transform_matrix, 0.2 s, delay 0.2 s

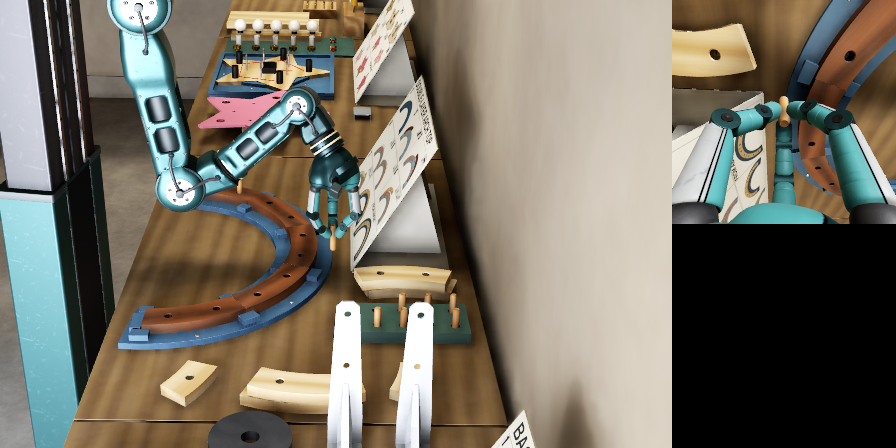R 408 38 954, 0 -1 -100, -94 34 -1, 8, tips 0 -12 152, 10 6 152, -11 6 152. Base. Camera 635 -1575 1788, -12 88 -45, 99 15 2
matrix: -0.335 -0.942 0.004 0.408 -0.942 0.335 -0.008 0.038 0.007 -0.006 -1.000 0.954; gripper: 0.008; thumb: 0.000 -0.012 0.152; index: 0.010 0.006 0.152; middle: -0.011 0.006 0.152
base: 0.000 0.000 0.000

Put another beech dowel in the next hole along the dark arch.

matrix: -0.139 -0.990 -0.005 0.335 -0.990 0.139 -0.003 0.138 0.004 0.005 -1.000 0.954; gripper: 0.000; thumb: 0.000 -0.008 0.150; index: 0.004 0.002 0.149; middle: -0.004 0.003 0.148
